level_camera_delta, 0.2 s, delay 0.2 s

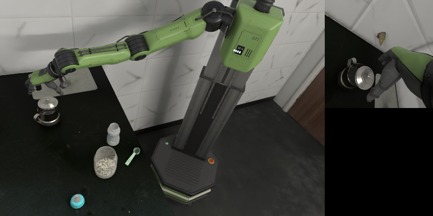R -353 703 724, -3 96 26, -100 -1 -9, 96, tips 15 -12 123, 23 105 124, 6 99 126, -10 40 66. Camera 854, 13 69 71, 98 -19 0

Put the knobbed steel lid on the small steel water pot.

R500502500500500500500t500505501i500495501m500503499r500500499
